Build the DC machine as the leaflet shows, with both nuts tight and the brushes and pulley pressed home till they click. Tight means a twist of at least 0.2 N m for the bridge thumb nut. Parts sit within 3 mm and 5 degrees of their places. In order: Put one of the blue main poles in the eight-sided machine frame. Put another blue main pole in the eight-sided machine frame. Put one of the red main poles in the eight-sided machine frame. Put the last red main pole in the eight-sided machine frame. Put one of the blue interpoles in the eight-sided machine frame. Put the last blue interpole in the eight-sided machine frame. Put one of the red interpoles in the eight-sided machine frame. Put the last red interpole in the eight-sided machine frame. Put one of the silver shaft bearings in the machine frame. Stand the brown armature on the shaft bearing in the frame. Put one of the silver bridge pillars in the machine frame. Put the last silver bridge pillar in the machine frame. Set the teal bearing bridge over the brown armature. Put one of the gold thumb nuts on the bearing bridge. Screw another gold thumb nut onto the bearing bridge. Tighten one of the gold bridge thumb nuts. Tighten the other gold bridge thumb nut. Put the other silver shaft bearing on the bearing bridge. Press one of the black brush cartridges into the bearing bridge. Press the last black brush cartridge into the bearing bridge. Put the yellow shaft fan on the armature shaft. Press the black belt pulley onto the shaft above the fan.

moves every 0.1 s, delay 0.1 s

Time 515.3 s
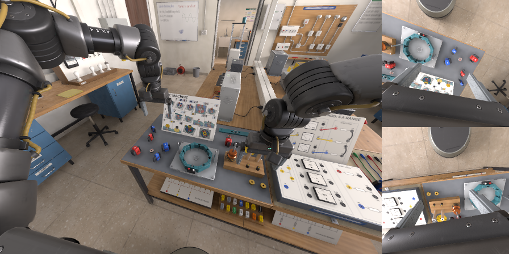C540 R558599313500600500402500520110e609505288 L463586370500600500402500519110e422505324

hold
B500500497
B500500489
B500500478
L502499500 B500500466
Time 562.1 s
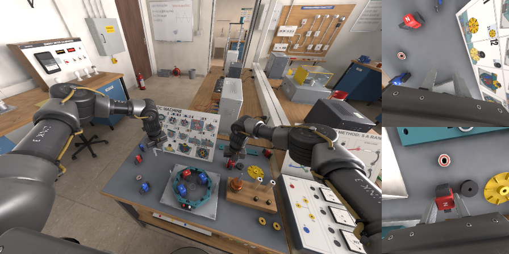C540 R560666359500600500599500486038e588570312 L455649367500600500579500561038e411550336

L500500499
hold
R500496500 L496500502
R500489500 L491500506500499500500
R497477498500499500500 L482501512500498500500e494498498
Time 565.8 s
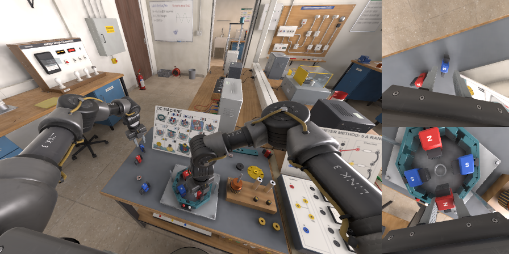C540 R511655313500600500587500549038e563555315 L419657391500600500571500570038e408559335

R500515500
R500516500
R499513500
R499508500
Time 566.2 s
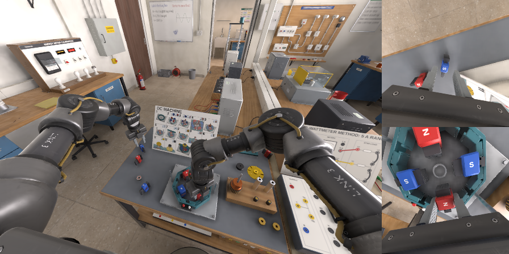C540 R511661313500600501587500549038e563560315 L419657391500600500571500570038e408559335

R500503500
hold
hold
R500501500500500500510
R500501500500500500508
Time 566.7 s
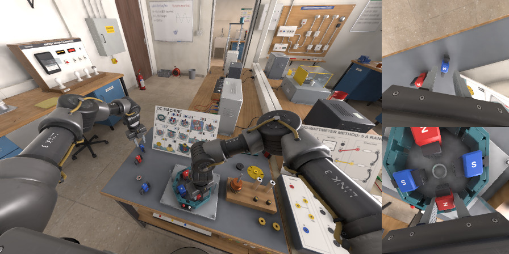C540 R511663313500600501587500549038e563562315 L419657391500600500571500570038e408559335

hold
hold
hold
hold
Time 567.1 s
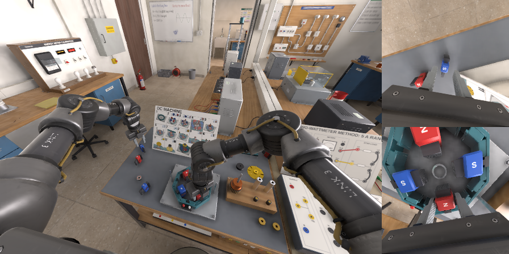C540 R511663313500600501587500549046e562562315 L419657391500600500571500570038e408559335

hold
hold
R500492500 L500505499
R500484500 L500510499
R500475500 L499515499500499500500
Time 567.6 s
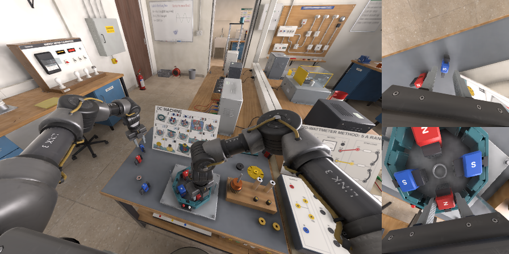C540 R510661313500600501587500549046e563561315 L419658390500600500571500570038e408560335

R502470500 L500515500
R508463500 L500515500
R516460500 L501512500500500500462
R527461501e528466496 L500507500
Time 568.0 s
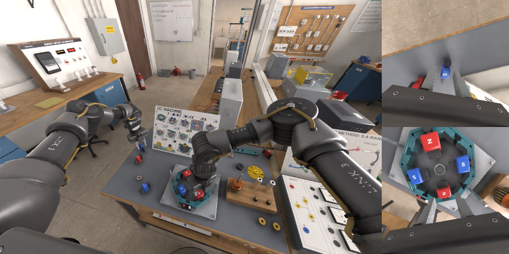C540 R513648313500600501587500549046e566552315 L419664390500600500571500571038e410564336

R536466502e536467493
R542470502
R545472502
R547474502
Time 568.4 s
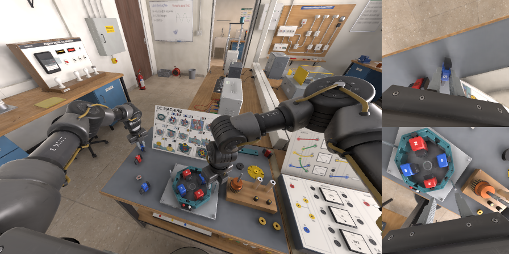C540 R527633314499600501587500549046e580538313 L419665390500600500571500571019e411565336

R547477502
R543483501
R537488501
R529492501
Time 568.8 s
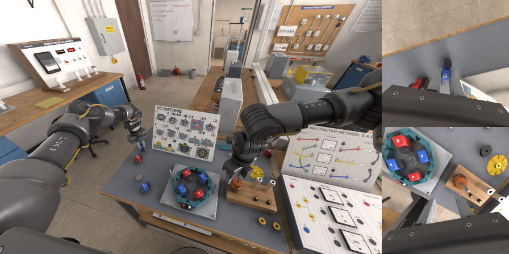C540 R546625315499600501587500549046e599531306 L419665391500600500571500571019e411565336

R521495501
R511498500
R504499500
hold
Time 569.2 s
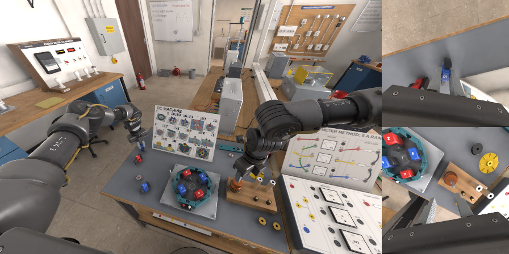C540 R553623315499600501587500549046e607529301 L419665390500600500571500571019e411565336

R500500500
hold
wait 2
L501498499
hold
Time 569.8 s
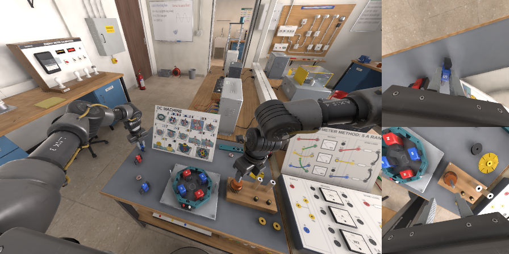C540 R553623315500600501587500549046e607529302 L419665390500600500571500571019e411565336

hold
hold
R507499500 L500491500500501500500
R516497500 L501482499500503500500
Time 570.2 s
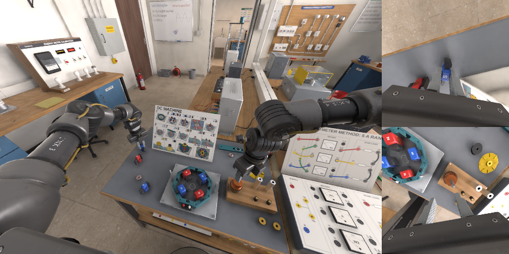C540 R553623315500600501587500549046e607529302 L419664390500600500571500571019e410565336

R529495500e523495485 L505470496500508500500
R538494501e529494480 L513463491500513500500
R546493502500500500500 L523462484500518500500
R549494502 L532469478500521500500
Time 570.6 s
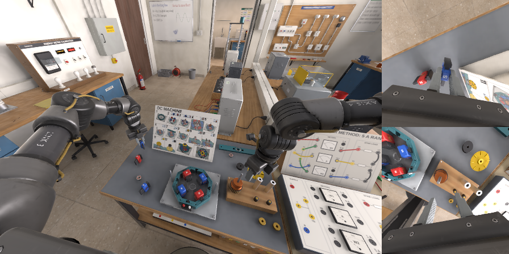C540 R568621316500600500587500549046e620528293 L424651387500600500582500557019e405554334

R545497502 L539478473500524500500
R537501502 L542485471499527500500
R524506501 L544490470499530500500
R512510500 L544493470499531500500
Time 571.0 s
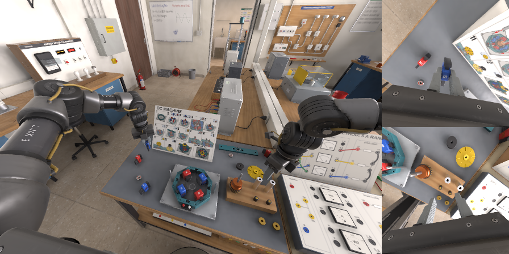C540 R583621317499600500587500549046e630530285 L440644376500600500597500523019e405546334

R505508500 L544495469500533500500
L544495469500535499500e521488505
L544495469500536499500
L545494469499537500500
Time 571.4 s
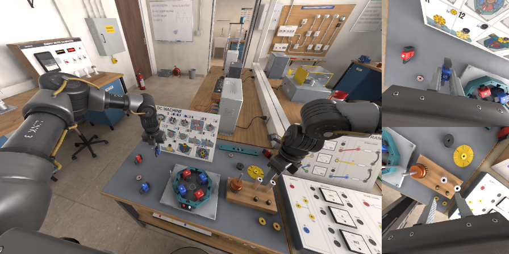C540 R584623317500600500587500549046e631531285 L458642363500600501597500474019e413541336

L544494470499536500500
L545495469499537500500
L545495469500537500500
L544495470500536500500
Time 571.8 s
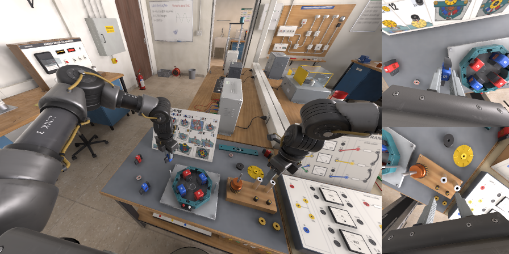C540 R584623317500600500587500549046e631531285 L474641352500600500575500434019e422539337

L544494469500535500500e540490501
L544494469500534500500e542490499
L544494469500533500500e544491497
L544495469499531500500e543494496
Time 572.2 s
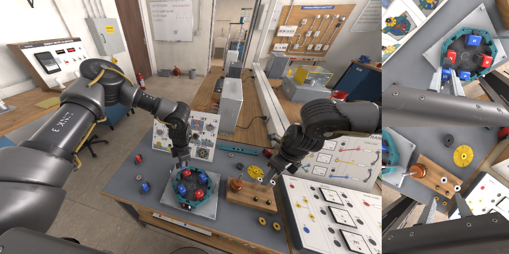C540 R584623317500600500587500549046e631531285 L492638340500600501535501406019e439535338

L545495469499529499500e545494493
L544495470500526499500
L539499473500523500500
L532504477500520500500
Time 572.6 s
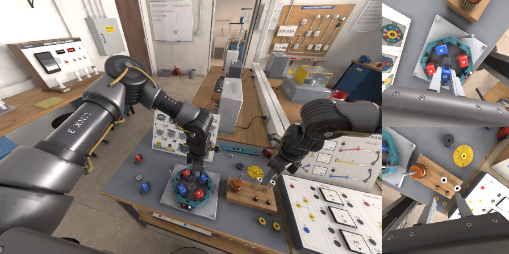C540 R584623317500600500587500549046e631531285 L510637328500600500495500400019e457533335

L521516485500516500500
R499500500 L512524492500512499500
L505525497500507500500
L501519499
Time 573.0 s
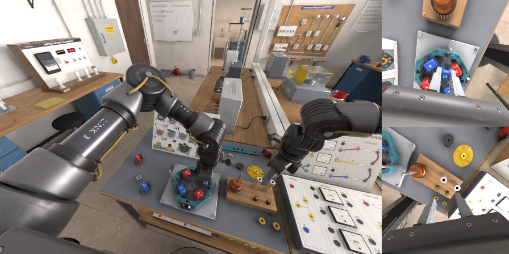C540 R584623317500600500587500549046e631531285 L518644322500600500474500403019e469537333

L499511500
hold
hold
hold
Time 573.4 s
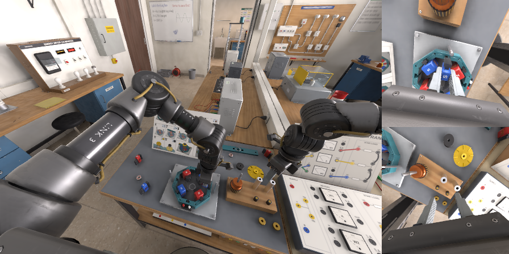C540 R584623317500600500587500549046e631531285 L518648322500600500473500404019e471542333

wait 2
L500502499
L500505500
L500506500500500499500
L500505500
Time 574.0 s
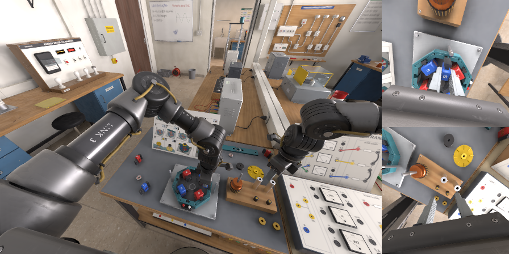C540 R584623317500600500587500549046e631531285 L518649322500600500473500404019e471543334

L500505500
L500505500
L500505500
L500506500
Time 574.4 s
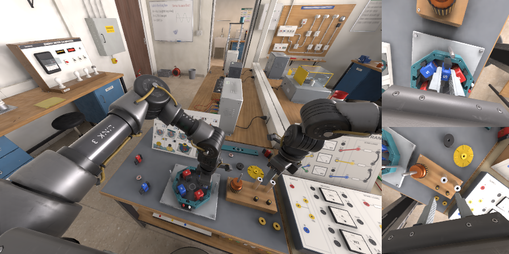C540 R584623317500600500587500549046e631531285 L518652322501600500473500404019e471545334

L500509500
L500513499
L500515499
L500515500
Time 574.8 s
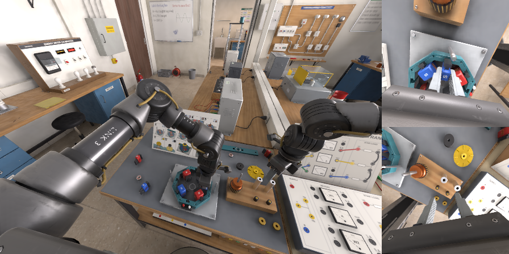C540 R584623317500600500587500549046e631531285 L518656322500600500473500404019e472548334

L500511500
L500507499
L500503500
hold
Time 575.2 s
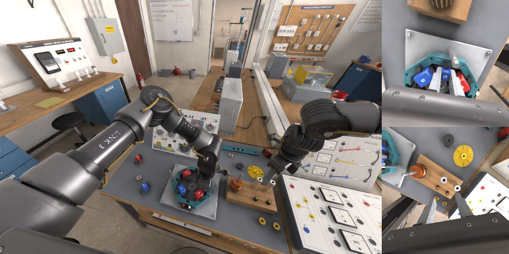C540 R584623317500600500587500549046e631531285 L518661322500600500473500404019e472552334

hold
hold
L500500499500500500510
L500500499500500500506
hold
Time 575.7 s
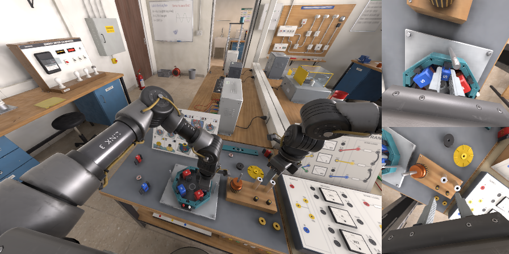C540 R584623317500600500587500549046e631531285 L518661322500600500473500404019e472553334

hold
L500500500
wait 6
L499492500
L499483500
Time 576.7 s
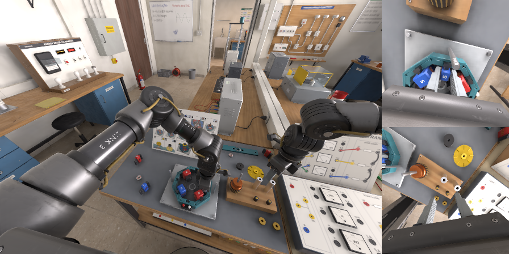C540 R584623317500600500587500549046e631531285 L518661322500600500473500404025e472553334

L499473501500498500500
L496468501500495500500e493474500
L486466505500488500500e481471503
L474467508499481500513e470473505
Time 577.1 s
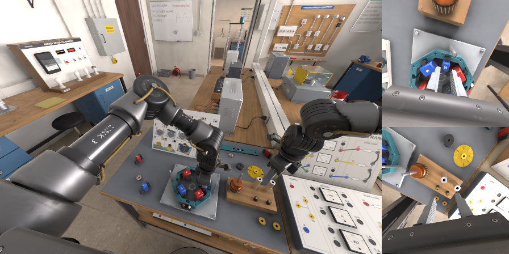C540 R584623317500600500587500549046e631531285 L517650322501600500478501402025e470545334

L462472512499474500500
L455476515500470500500
L451478516500467500500
L453479515500467500500
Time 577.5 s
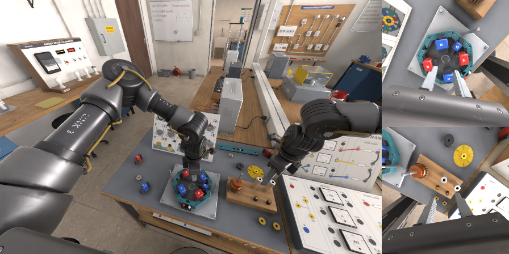C540 R584623317500600500587500549046e631531285 L501639328501600500516500401038e454535337

L458483513499468501500
L465489511499471501500
L477499507500478501500
L488506504500485500500
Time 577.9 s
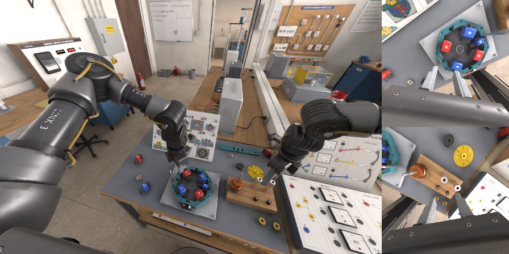C540 R584623317500600500587500549046e631531285 L485633333501600500556500417038e434532337

L495507502500492500500
hold
hold
L500500499
hold
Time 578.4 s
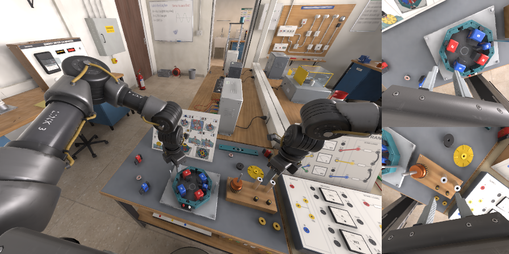C540 R584623317500600500587500549046e631531285 L483635334501600500564500423038e431533337

B500500504
B500500517
B500500534
R498499501 L498500500 B500500551
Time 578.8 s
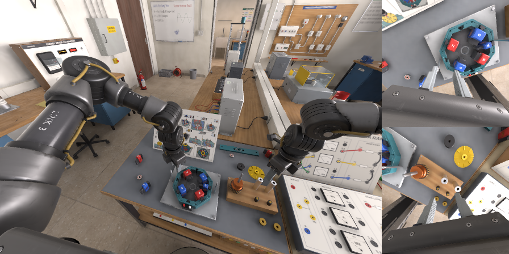C540 R584623317499600501587500549046e629531287 L483635334500600500564500423038e428533337

B500500562
R497499501 L497500500 B500500568
Le502496499 B500500567
B500500561
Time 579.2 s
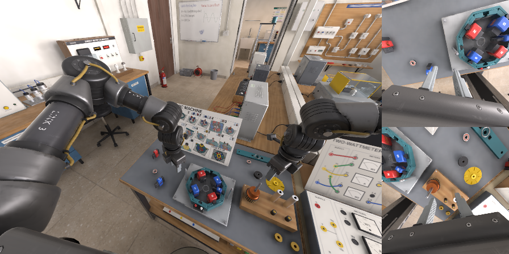C540 R584623317500600500587500549046e631531285 L483635333501600500564500423038e431533337

B500500549
B500500535
L501500500 B500500517
R501500499
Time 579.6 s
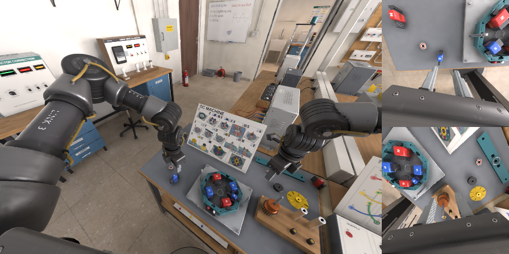C540 R584623317500600500587500549046e631531285 L483635333501600500564500423038e431532337

L502499500
R502500499
hold
hold
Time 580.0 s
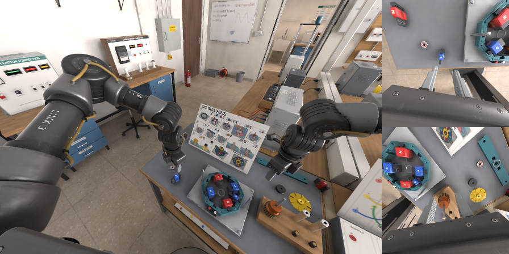C540 R584623317500600500587500549046e630531285 L483635334500600500564500423038e431532337

hold
hold
hold
L498505505
